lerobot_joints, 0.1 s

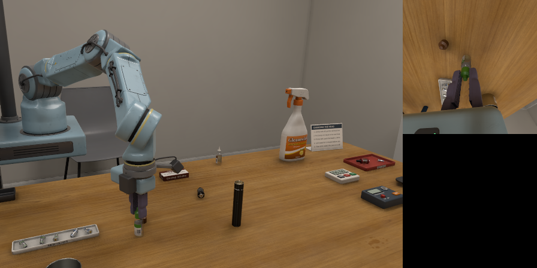R joints 63 69 -34 58 16 73 41, 215 -657 64, 0 0 -100, 40 -92 0, 15. Torso joints 481. Camera 31 -1293 431, 44 85 -28, 89 -45 3
{"j1.pos": 62.7, "j2.pos": 68.7, "j3.pos": -33.9, "j4.pos": 58.4, "j5.pos": 15.9, "j6.pos": 72.9, "j7.pos": 41.0, "grip.pos": 21, "t1.pos": 480.7}

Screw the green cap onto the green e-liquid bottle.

{"j1.pos": 60.8, "j2.pos": 71.3, "j3.pos": -40.3, "j4.pos": 58.3, "j5.pos": 22.3, "j6.pos": 75.5, "j7.pos": 65.5, "grip.pos": 0, "t1.pos": 480.1}
